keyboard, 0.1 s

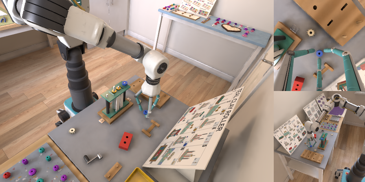R 107 619 500, 0 100 -1, 89 0 -46, 38, tips 0 -25 199, 22 13 200, -22 13 200. Base. Camera 637, 7 69 72, 100 -10 0

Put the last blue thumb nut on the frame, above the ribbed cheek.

-
